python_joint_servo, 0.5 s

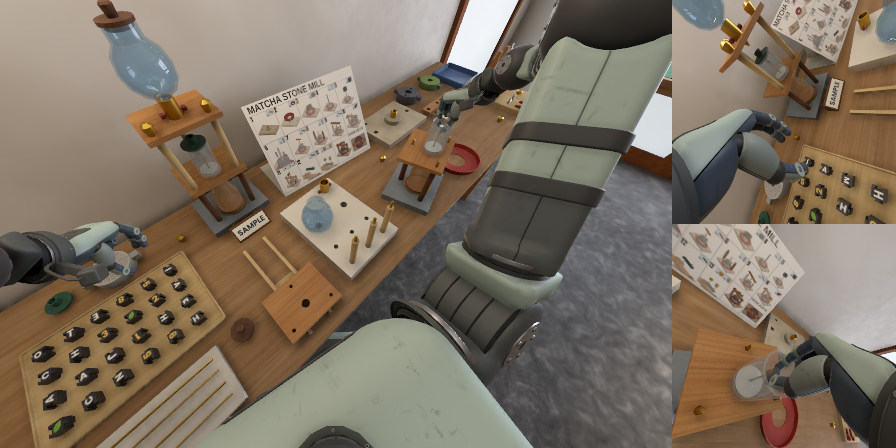R joints 154 25 -60 89 -42 -22 -21, 433 -577 260, 1 -1 -100, 98 -18 1, 3, tips 14 28 105, 13 51 105, 5 37 55, -8 35 49. L joints 142 54 59 126 59 -3 -38, 454 189 249, -1 0 -100, -93 36 0, 42, tips 13 -12 104, 20 -66 105, 5 -67 105, -9 -34 56. Torso joints 689. Base. Head -32 57. Camera 113 -38 629, 46 -28 -84, -52 -85 0
right.servo_j([2.685, 0.428, -1.053, 1.550, -0.737, -0.378, -0.363])
right.gripper.move(0.003)
right.move_thumb(0.014, 0.028, 0.105)
right.move_index(0.013, 0.051, 0.105)
right.move_middle(0.005, 0.037, 0.055)
right.move_ring(-0.008, 0.035, 0.049)
left.servo_j([2.482, 0.949, 1.038, 2.206, 1.032, -0.055, -0.658])
left.gripper.move(0.042)
left.move_thumb(0.013, -0.012, 0.104)
left.move_index(0.020, -0.066, 0.105)
left.move_middle(0.005, -0.067, 0.105)
left.move_ring(-0.009, -0.034, 0.056)
torso.move(0.689)
base.move(0.000, 0.000, 0.000)
head.move(-0.551, 0.999)

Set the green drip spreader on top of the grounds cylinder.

right.servo_j([2.712, 0.413, -1.063, 1.537, -0.743, -0.416, -0.346])
right.gripper.move(0.010)
right.move_thumb(0.013, 0.023, 0.105)
right.move_index(0.013, 0.055, 0.105)
right.move_middle(0.005, 0.037, 0.057)
right.move_ring(-0.008, 0.034, 0.051)
left.servo_j([2.370, 1.080, 0.932, 2.029, 1.016, 0.090, -0.805])
left.move_middle(0.005, -0.066, 0.105)
left.move_ring(-0.008, -0.034, 0.056)
head.move(-0.548, 1.000)
